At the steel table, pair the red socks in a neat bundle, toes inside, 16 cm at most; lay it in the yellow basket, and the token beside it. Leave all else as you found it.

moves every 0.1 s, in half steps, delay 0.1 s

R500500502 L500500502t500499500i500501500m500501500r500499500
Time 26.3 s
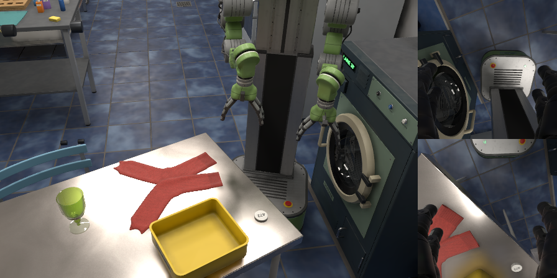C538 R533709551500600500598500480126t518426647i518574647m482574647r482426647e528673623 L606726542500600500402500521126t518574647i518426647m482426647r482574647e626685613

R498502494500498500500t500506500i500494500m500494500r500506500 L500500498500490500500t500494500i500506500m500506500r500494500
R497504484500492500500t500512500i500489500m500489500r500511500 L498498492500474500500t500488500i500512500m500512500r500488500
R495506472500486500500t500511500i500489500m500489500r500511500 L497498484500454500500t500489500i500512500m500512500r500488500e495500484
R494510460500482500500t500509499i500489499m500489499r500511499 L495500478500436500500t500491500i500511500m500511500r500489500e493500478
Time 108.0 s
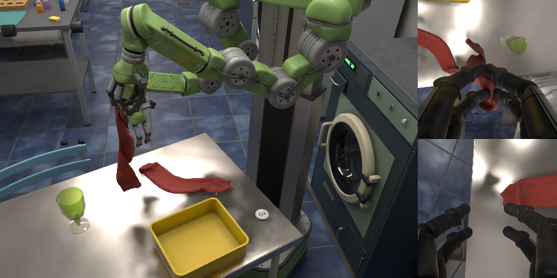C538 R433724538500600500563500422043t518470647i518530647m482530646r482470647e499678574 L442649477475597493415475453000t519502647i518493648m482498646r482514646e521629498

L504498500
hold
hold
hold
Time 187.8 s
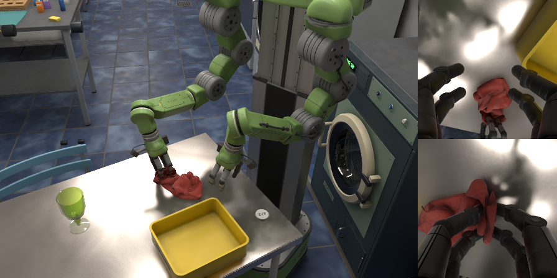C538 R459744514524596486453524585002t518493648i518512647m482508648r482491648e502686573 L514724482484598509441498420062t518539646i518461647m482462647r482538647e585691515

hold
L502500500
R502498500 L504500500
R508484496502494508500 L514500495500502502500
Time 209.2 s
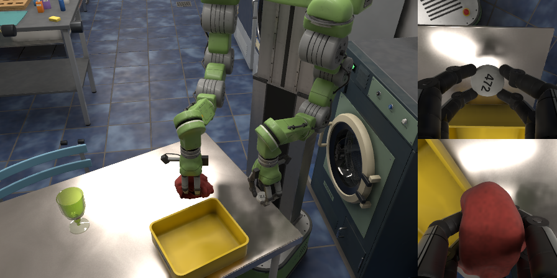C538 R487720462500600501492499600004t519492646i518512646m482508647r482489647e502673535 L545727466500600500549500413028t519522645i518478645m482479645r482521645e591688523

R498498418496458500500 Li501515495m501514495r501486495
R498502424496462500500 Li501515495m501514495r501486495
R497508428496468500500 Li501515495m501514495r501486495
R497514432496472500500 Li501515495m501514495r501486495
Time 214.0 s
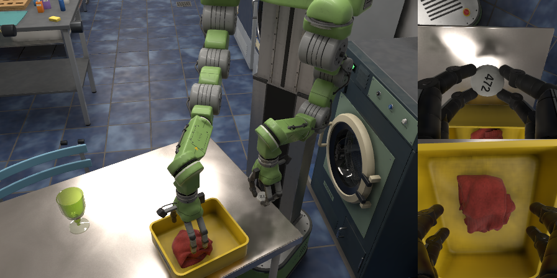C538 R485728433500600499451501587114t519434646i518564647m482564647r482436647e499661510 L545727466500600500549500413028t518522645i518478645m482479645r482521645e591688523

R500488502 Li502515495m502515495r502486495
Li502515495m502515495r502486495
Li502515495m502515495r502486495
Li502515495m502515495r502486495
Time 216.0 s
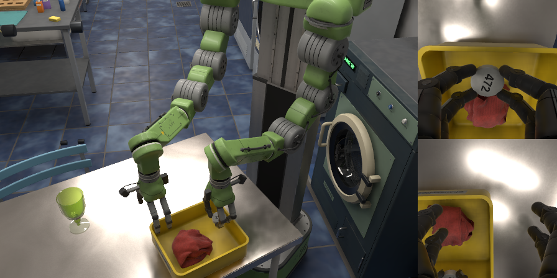C538 R459722444500600500451500587116t519434646i518566646m482566646r482434647e486662516 L508729446500600500549500413028t518522645i518478645m482479645r482521645e563688496

L500528502i502515495m502515495r502486495
R500498502 L502544502i502515495m502515495r502486495
L502554502i502515495m502515495r502486495
L502552502i502514495m502515495r502486495
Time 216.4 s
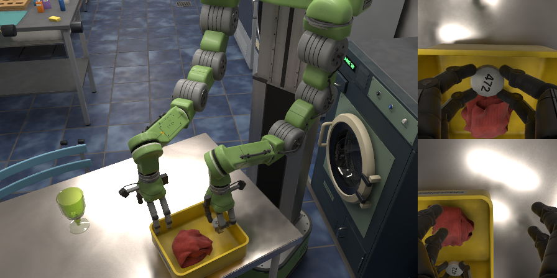C538 R459722444500600500451500587116t519434646i518566646m482566646r482434647e486662516 L508739446500600500549500413028t518522645i518478645m482479645r482521645e564692497

L500540502i502515495m502515495r502486495
L500532502i502515495m502515495r502486495
L502528502i501514496m501514495r501487496
L502518502t500495498i501507498m501507498r501494498
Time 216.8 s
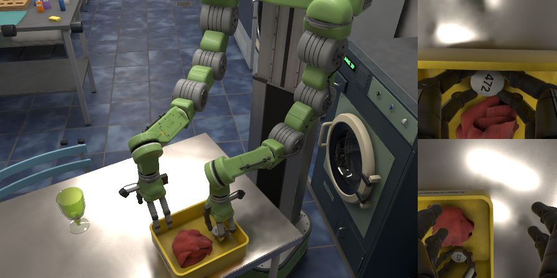C538 R459722444500600500451500587116t519434646i518566646m482566646r482434647e486662516 L508747446500600500549500413028t518522645i518478645m482479645r482521645e565695497

Lt500501500i500500501m500500501r500500501
Li500499500m500499500r500501500
Lt500501500i500498500m500498500r500501500
Lt500502500r500502500
Lt500503500i500497500m500497500r500503500
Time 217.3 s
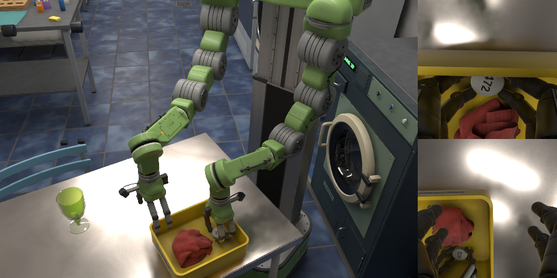C538 R459722444500600500451500587116t519434646i518566646m482566646r482434647e486662516 L508748446500600500549500413033t518525646i518476646m482477646r482523645e565695497

Lt500507500i500493500m500492500r500508500
Lt500508501i500491501m500490501r500510501
Li500491501m500490501r500510501
Lt500502501i500492501m500492501r500508501
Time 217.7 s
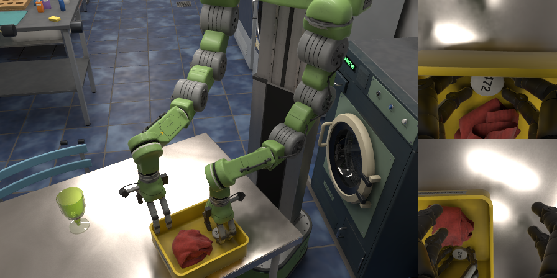C538 R459722444500600500451500587116t519434646i518566646m482566646r482434647e486662516 L508748446500600500549500413048t518533646i518468646m482469646r482531646e565695497

Lm500494501r500506501
Lt500499500
Lt500497500i500503500m500503500r500497500
Lt500492498i500513498m500513498r500488498
Lt500487497i500520496m500520496r500480496
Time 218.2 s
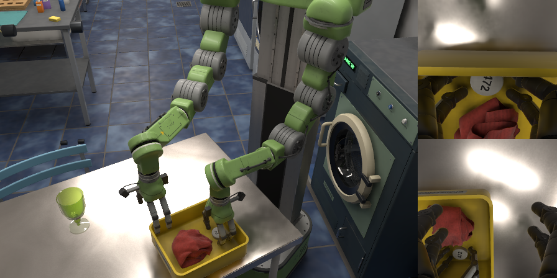C538 R459722444500600500451500587116t519434646i518566646m482566646r482434647e486662516 L508747446499600500549500413050t518531647i518465646m482465647r482534646e565695497

L500488502t500491498i500515497m500515497r500485497
L500466500t500502500i500501500m500501500r500499500
L500444500t500510502i500490502m500490502r500510502
L500426502t500511502i500488502m500488502r500512502
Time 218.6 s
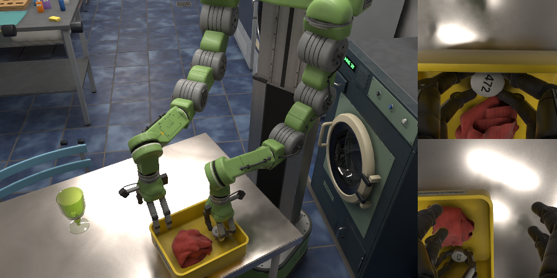C538 R459722444500600500451500587116t519434646i518566646m482566646r482434647e486662516 L508743446500600500549500413032t518525645i518477645m482477645r482524645e565693497

L508418510t500508501i500489501m500489501
L519418519i500495500m500494500
L533426530t500501500i500498500m500498500
L544440540
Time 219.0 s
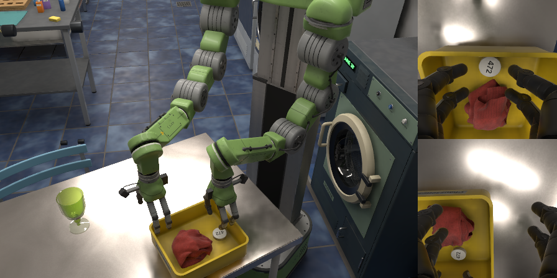C538 R459722444500600500451500587116t519434646i518566646m482566646r482434647e486662516 L511726448499600500549500413053t518535647i518465646m482465646r482534647e567687499

L544458540
L533474532
L519488519
L508496508
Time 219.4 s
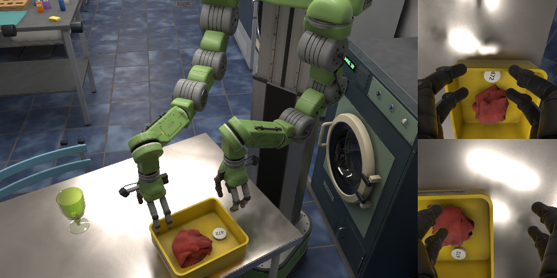C538 R459722444500600500451500587116t519434646i518566646m482566646r482434647e486662516 L519717456499600500549500413053t518535647i518465646m482465646r482534647e573683504

hold
hold
hold
hold
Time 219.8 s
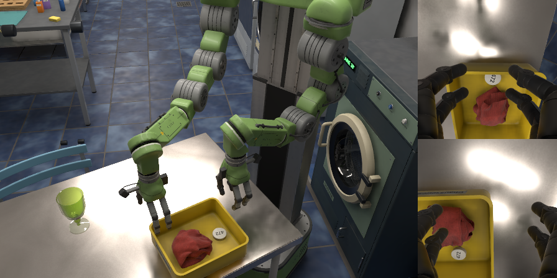C538 R459722444500600500451500587116t519434646i518566646m482566646r482434647e486662516 L519717456500600500549500413053t518535647i518465646m482465646r482534647e573682504

hold
hold
hold
hold
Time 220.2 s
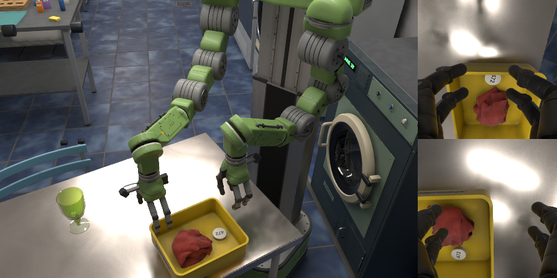C538 R459722444500600500451500587116t519434646i518566646m482566646r482434647e486662516 L519717456500600500549500413053t518535647i518465646m482465646r482534647e573682504

hold
hold
hold
hold
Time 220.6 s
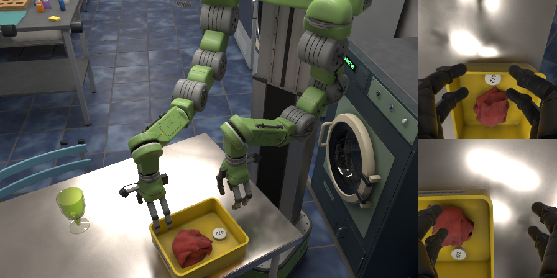C538 R459722444500600500451500587116t519434646i518566646m482566646r482434647e486662516 L519717456500600500549500413053t518535647i518465646m482465646r482534647e573682504

done
